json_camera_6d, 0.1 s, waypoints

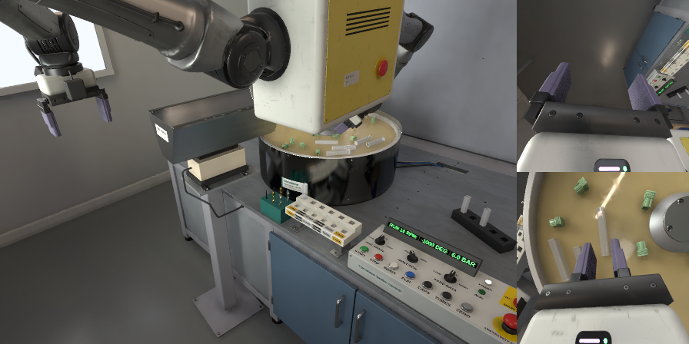R 359 -193 1480, -66 60 45, 15 -48 86, 26. L -376 -107 704, 6 87 48, 72 -37 59, 94. Base. Camera 858, -6 -87 -48
{"right": {"position": [0.359, -0.193, 1.480], "rotation": [-0.737, -0.637, -0.226, 0.149, -0.480, 0.865], "gripper": 0.026}, "left": {"position": [-0.376, -0.107, 0.704], "rotation": [-0.694, -0.312, 0.649, 0.718, -0.370, 0.590], "gripper": 0.094}, "base": [0.000, 0.000, 0.000]}

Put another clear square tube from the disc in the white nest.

{"right": {"position": [0.357, -0.184, 1.486], "rotation": [-0.739, -0.636, -0.222, 0.161, -0.486, 0.859], "gripper": 0.026}, "left": {"position": [-0.376, -0.107, 0.704], "rotation": [-0.694, -0.312, 0.649, 0.718, -0.371, 0.589], "gripper": 0.094}, "base": [0.000, 0.000, 0.000]}
